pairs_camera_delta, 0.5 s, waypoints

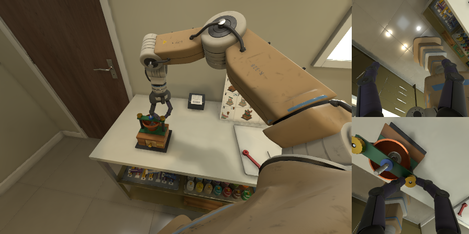R -66 -1 606, 0 74 67, 91 -28 31, 18, tips 0 -17 146, 0 17 146. L -415 124 89, 0 75 67, 81 -39 44, 126, tips 0 75 146, 0 -74 147. Base. Head -36 42. Camera 590, 0 -74 -67

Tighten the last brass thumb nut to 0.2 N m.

R: position x=+0 y=+0 z=-1 rotation rx=-0.1 ry=+47.9 rz=+42.9 grip=-14 thumb thumb_x=+0 thumb_y=+20 thumb_z=-9 index index_x=+0 index_y=-28 index_z=-13 | L: position x=+0 y=+0 z=+0 | base forward=+0 left=+0 turn_left=+0.0
